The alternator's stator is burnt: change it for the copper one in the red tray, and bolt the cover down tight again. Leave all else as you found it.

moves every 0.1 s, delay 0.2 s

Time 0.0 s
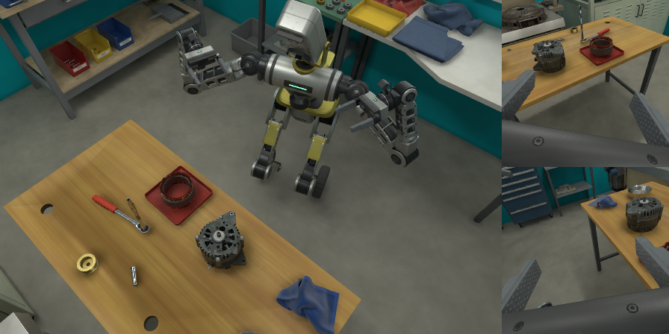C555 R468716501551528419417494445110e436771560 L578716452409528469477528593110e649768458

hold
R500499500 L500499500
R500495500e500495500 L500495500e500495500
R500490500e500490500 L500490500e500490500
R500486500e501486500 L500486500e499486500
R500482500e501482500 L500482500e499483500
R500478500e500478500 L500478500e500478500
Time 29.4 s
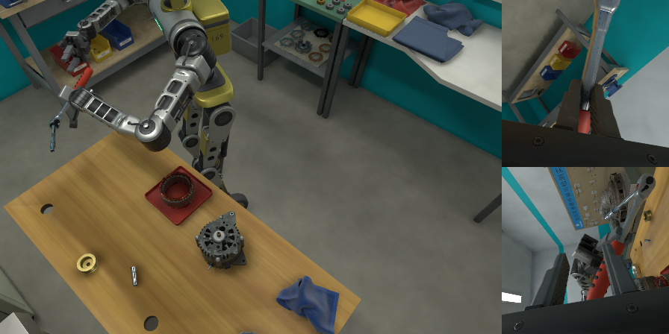C555 R332710514494500400500600500040e366708634 L336726490440551562433425497013e431695419

L497483517501501516500
L498484515501501514500
L499487512500500512500
L500488511500499513500
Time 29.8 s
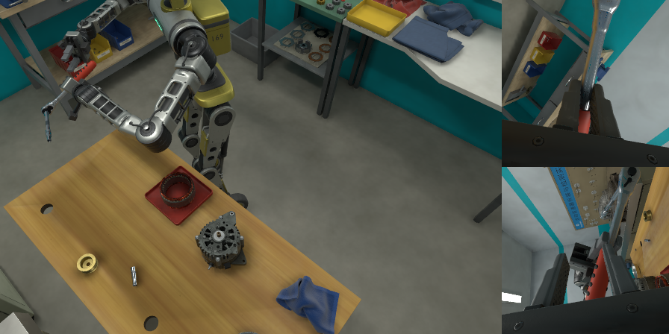C555 R332710514494500400500600500040e366708634 L335719497432536564450413496013e430697420

L500487512500498515500
L500487511499497514500
L500490508498497513500
L501492506498496513500
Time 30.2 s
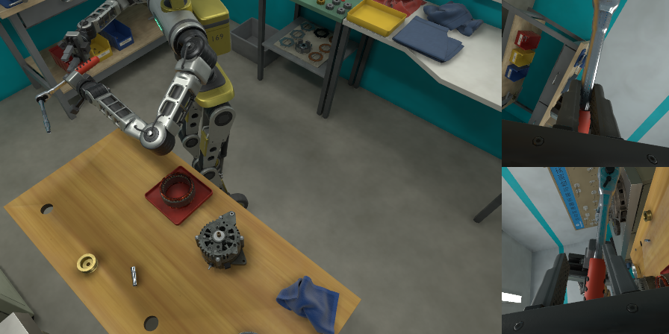C555 R332710514494500400500600500040e366708634 L334714503425522562468405495013e431705422

L502492505498495513500
L503493504497493513500
L502495502496492513500
L502496501496493510500e513532527
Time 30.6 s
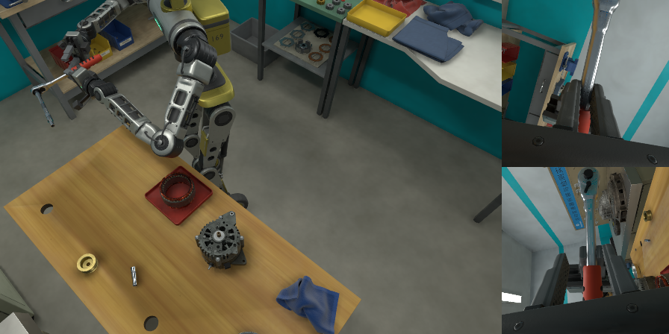C555 R332710514494500400500600500040e366708634 L335711505418509556487401496013e435719429

L502497501497495507500
hold
R500500500
L500499500499500501500
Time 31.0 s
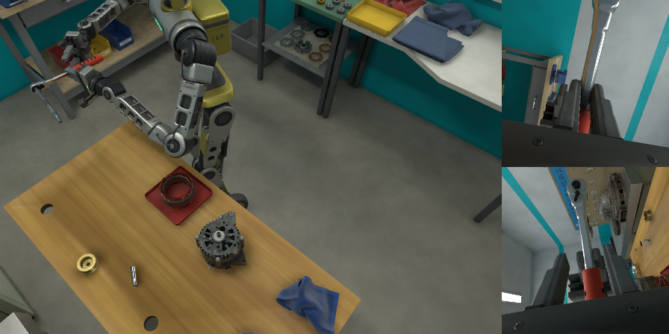C555 R332710514494500400500600500040e366708634 L336710505412501548499400499013e440733440

hold
hold
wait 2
B500500498
B499500492
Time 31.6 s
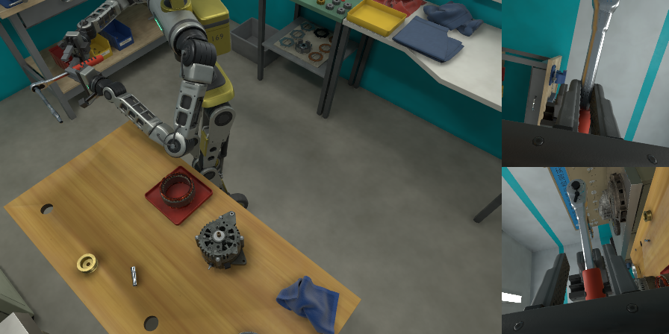C555 R332710514494500400500600500040e366708634 L336710505412500548500400499013e441733441

B498500483
B496500474
R500500501 B495500465
B495500457
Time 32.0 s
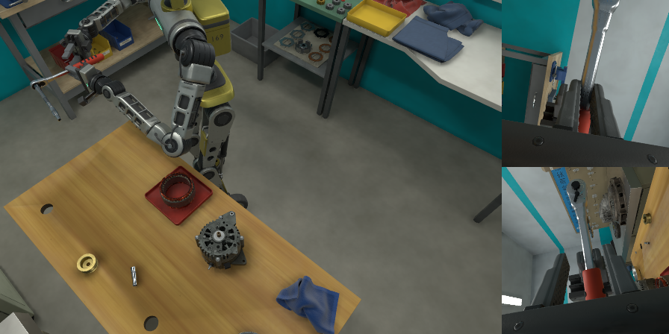C555 R332710518490500400500600500040e369708637 L335710510414500551500400499013e438733441

R500500501 L500499501 B494500449
R500500501 B493501443
B492501437
B491501431
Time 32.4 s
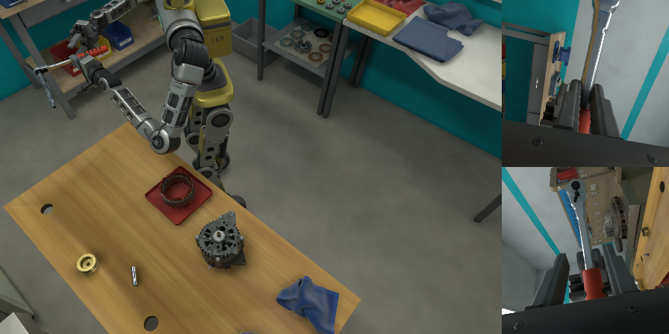C555 R332710536477500403500600500040e384708647 L334710526422500562500400499013e428733444

B490500426
L501499501 B490500423
R501499501 L501498501499500501500 B490501421
B490501419
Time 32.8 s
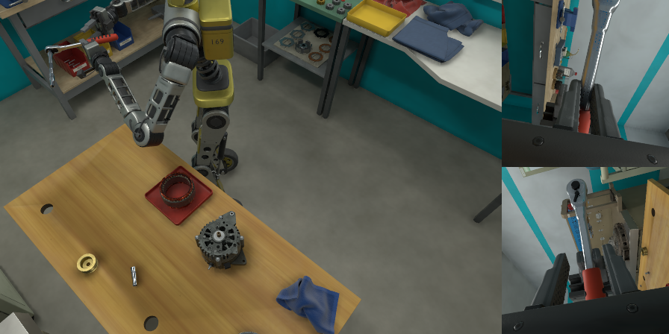C555 R337710562457500410500600500040e411708659 L338710552437500578500400499013e412733451

R500500499500501500500 B490501419
R500500500 B490501419
B490501421
L500499499499500501500 B490501423
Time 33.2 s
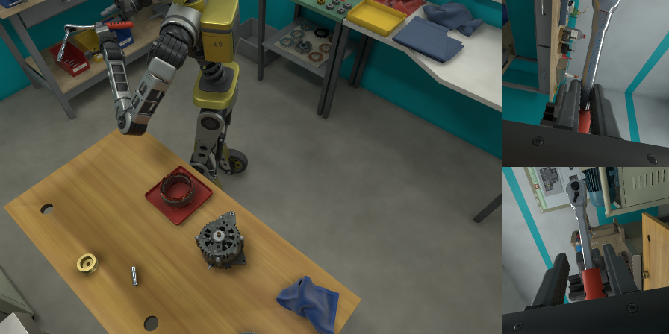C555 R350710589435500424500600500040e445708666 L348710580458500591500400500013e396733464

B491500427
B492500431
B492500437
B492501443
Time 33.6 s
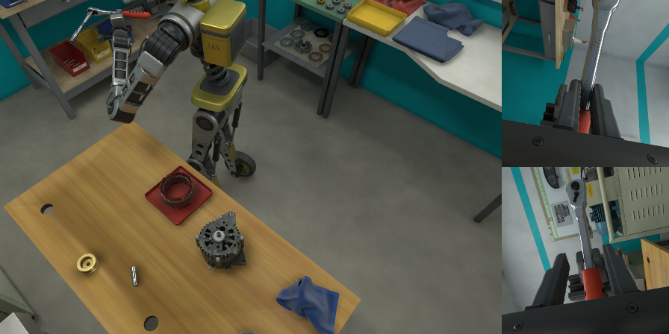C555 R366710609421500439500600500040e478708664 L362710601477500597500400500013e383733480

B493501450
R499500499 L500499499 B495500457
R499500499 B496500465
B497500474
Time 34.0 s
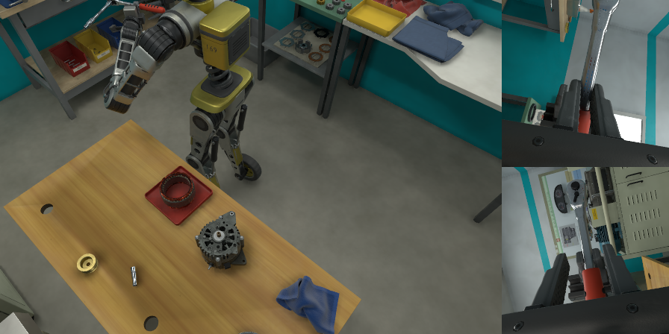C555 R384710625411500455500600500040e503708658 L379710617496500600500400500013e377733493

R500500499500499500500 L499499498 B498500483
R499500499 B499500492
B498500498
B493500501
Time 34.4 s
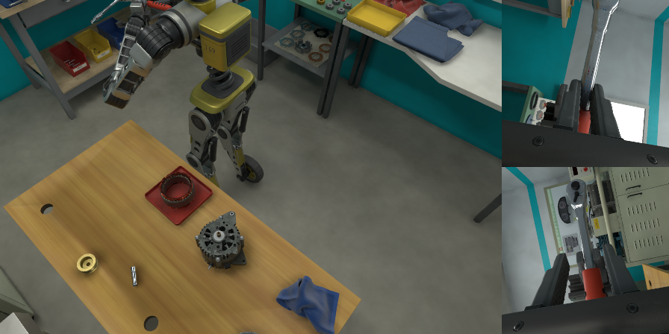C555 R391710630408500461500600500040e514708653 L385710622503501600500400501013e374733499

B486500500
B479500500
B472500500
B466500500
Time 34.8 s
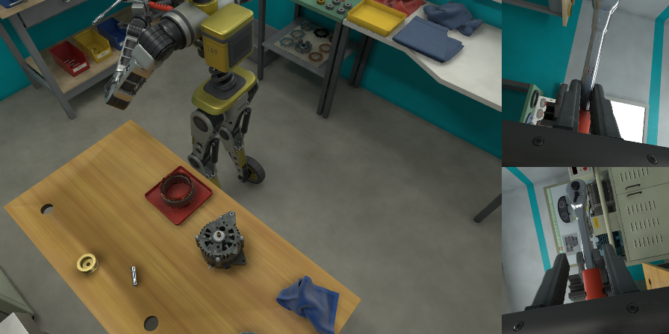C555 R394710627408500461500600500040e516708651 L388710620504501600500400501013e376733498

B461500499
B455500499
B450500500
B445500500
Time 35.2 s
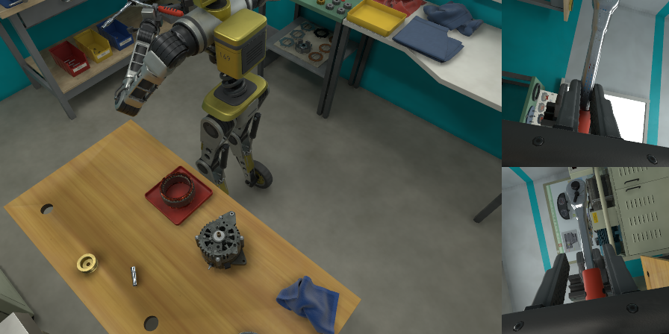C555 R407710618408500461500600500040e527708643 L400710611504501600500400501013e388733489

B441500500
B438500500
B435500500
B432500499
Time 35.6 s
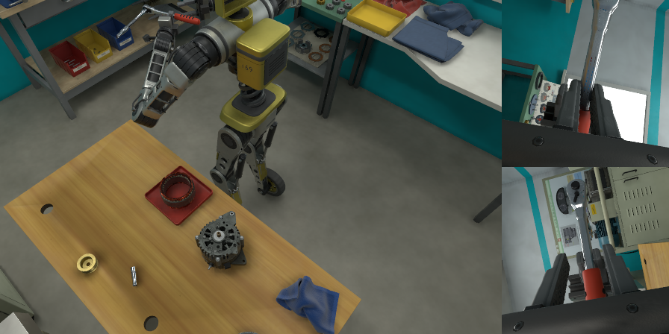C555 R426710603408500461500600500040e546708629 L420710596504501600500400501013e407733475

B430500499
B428500500
B427500500
B427500500
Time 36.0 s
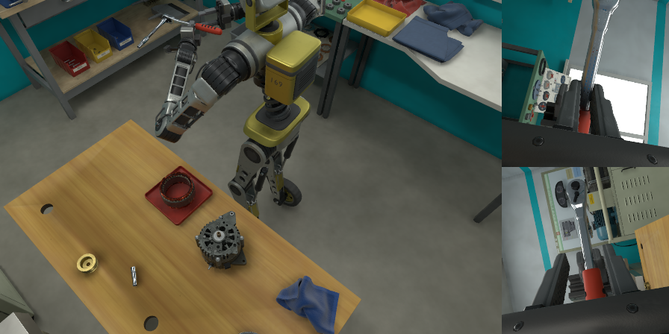C555 R451710585408500461500600500040e570708611 L444710578504500600500400500013e430733458

B428500499
B429500499
B431500500
B433500500
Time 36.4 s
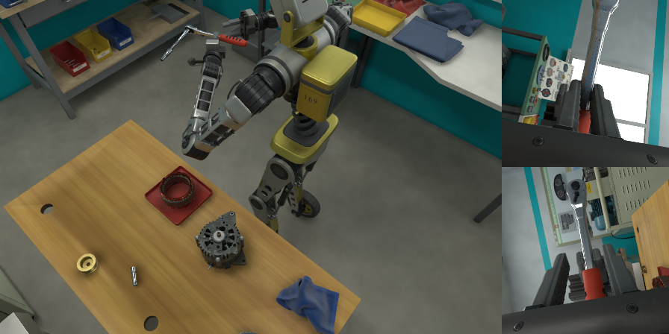C555 R476710566408500461500600500040e596708592 L470710559504500600500400500013e455733438

B436500500
B439500500
B443500500
B448500499
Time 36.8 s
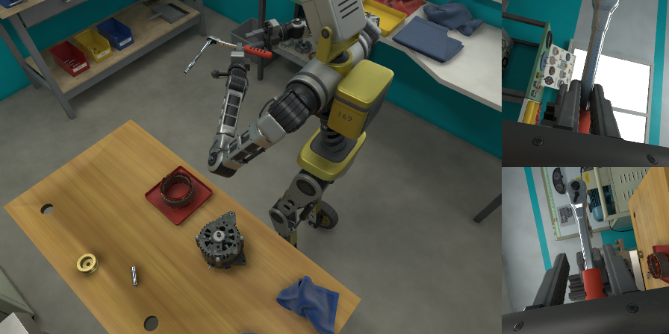C555 R499710549408500461500600500040e619708574 L493710541504500600500400500013e479733421

B453500499
B458500500
B463500500
B469500500
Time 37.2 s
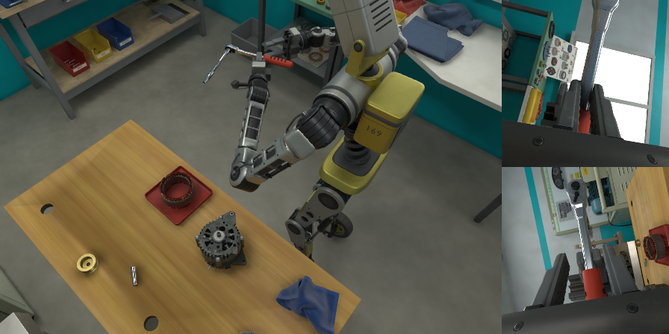C555 R517710535408500461500600500040e638708560 L511710528504500600500400500013e498733407

B476500500
B482500500
B489500500
B495500500
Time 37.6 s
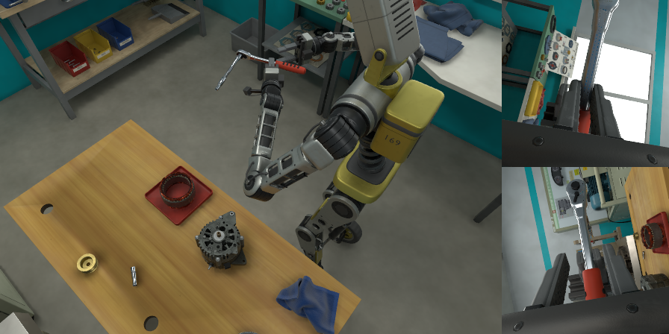C555 R527710528408500461500600500040e649708551 L521710520504500600500400500013e509733398

B500500503
B503500509
B504500518
B506500525
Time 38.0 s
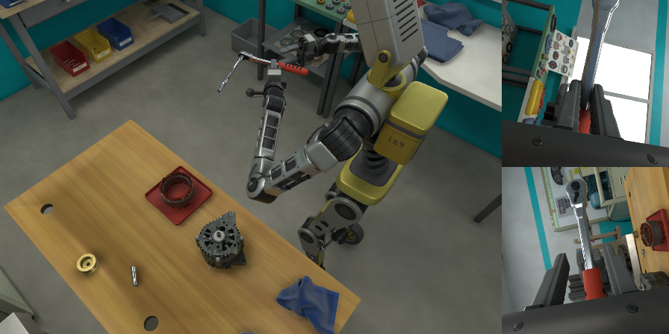C555 R528710526408500461500600500040e651708549 L522710519503501600500400501013e511733396

R500500499 L500499499 B508501532
R499500499 B509501539
L499499499 B511500546
L500499499501500501500 B512500552
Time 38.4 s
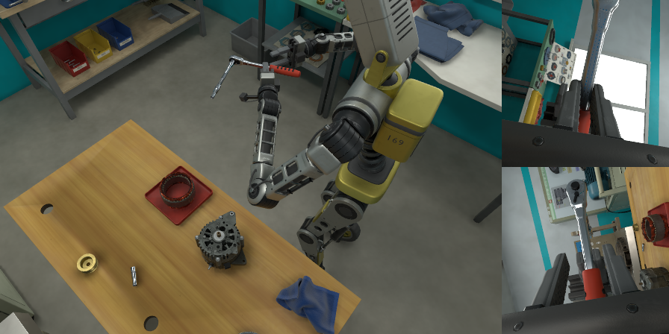C555 R520710522411500455500600500040e641708554 L514710514497501600500400501013e512733391

B514501558
B515501563
L499498499 B517501567
B518501572
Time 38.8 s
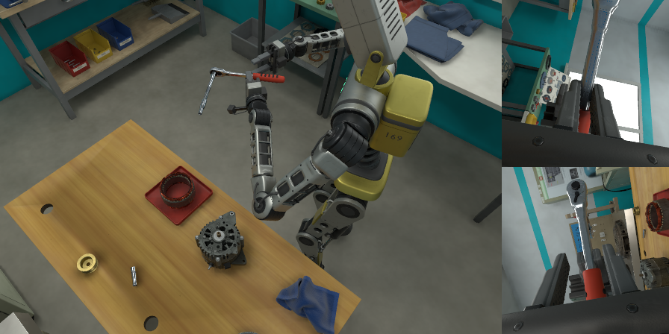C555 R500710509421500439500600500040e617708561 L496710500479500598500400500013e516733380

B518501576
R500500499 B519502578
L501499499 B520502580
B520502582
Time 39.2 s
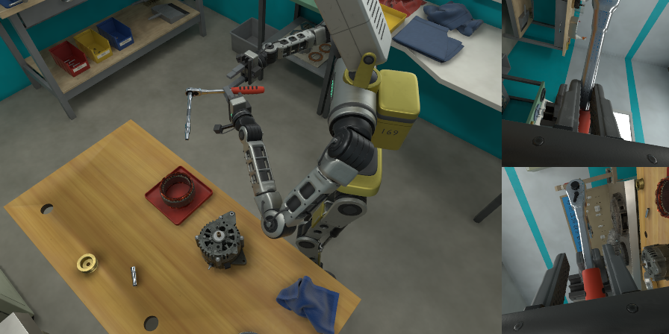C555 R480710488436500423500600500040e583708565 L477710479458500591500400500013e523733367

B520501584
B520501584
B520501583
B520502581
